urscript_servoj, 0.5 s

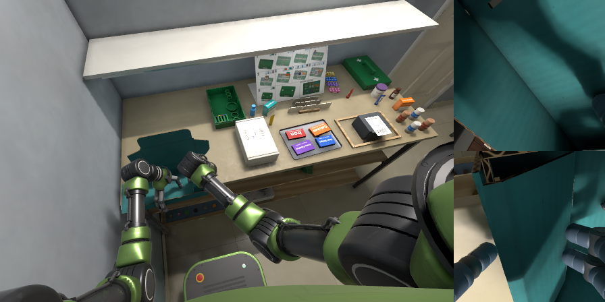R joints -33 11 80 -29 -95 -52, 510 9 836, 24 23 -94, -1 97 24, 56, tips 0 -37 145, 12 38 146, -12 35 146. L joints -1 3 88 29 -78 149, 450 142 833, -37 -13 -92, 76 -61 -22, 109, tips 0 64 145, 12 -64 147, -12 -62 147. Torso joints 716. Base. Head -13 58. Camera 95 -15 1707, 51 -12 -85, -23 -97 0
servoj([-0.5790, 0.1873, 1.3944, -0.4987, -1.6640, -0.9129]) # right
rq_move(141) # right
set_thumb([0.000, -0.037, 0.145]) # right
set_index([0.012, 0.038, 0.146]) # right
set_middle([-0.012, 0.035, 0.146]) # right
servoj([-0.0208, 0.0488, 1.5412, 0.5143, -1.3682, 2.5963]) # left
rq_move(34) # left
set_thumb([0.000, 0.064, 0.145]) # left
set_index([0.012, -0.064, 0.147]) # left
set_middle([-0.012, -0.062, 0.147]) # left
set_torso([0.716])
set_base([0.000, 0.000, 0.0000])
set_head([-0.2297, 1.0178])

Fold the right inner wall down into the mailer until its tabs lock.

servoj([-0.5803, 0.3015, 1.2125, -0.5561, -1.7532, -0.9906]) # right
rq_move(174) # right
set_thumb([0.000, -0.029, 0.145]) # right
set_index([0.012, 0.029, 0.146]) # right
set_middle([-0.012, 0.027, 0.146]) # right
servoj([-0.0394, 0.0747, 1.4773, 0.4724, -1.3834, 2.6216]) # left
rq_move(38) # left
set_thumb([0.000, 0.064, 0.146]) # left
set_index([0.012, -0.062, 0.147]) # left
set_middle([-0.012, -0.061, 0.147]) # left
set_torso([0.714])
set_base([0.000, 0.000, 0.0004])
